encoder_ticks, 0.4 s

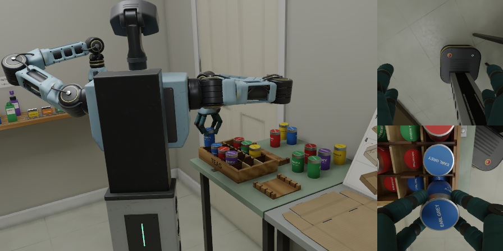R joints 71 70 -72 137 -93 95 126, 335 -219 128, -2 0 -100, -50 87 1, 26, tips 19 -22 130, 19 21 130, -19 21 130, -19 -22 130. L joints 139 64 -111 125 -59 97 -30, 346 222 293, 0 0 -100, 0 -100 0, 112, tips 19 66 131, 19 -66 131, -19 -66 131, -19 66 131. Torso joints 667. Base. Camera -1152 -230 649, 95 6 -31, 4 -100 -7
2853,2844,1234,3604,986,3130,3479,26,19,-22,130,19,21,130,-19,21,130,-19,-22,130,3634,2771,785,3476,1375,3157,1707,112,19,66,131,19,-66,131,-19,-66,131,-19,66,131,667,0,0,2048

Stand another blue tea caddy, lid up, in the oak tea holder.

2836,2847,1221,3602,961,3113,3475,11,18,-13,128,19,7,125,-19,7,125,-19,-7,125,3634,2770,785,3476,1375,3157,1707,112,19,66,131,19,-66,131,-19,-66,131,-19,66,131,667,0,0,2048
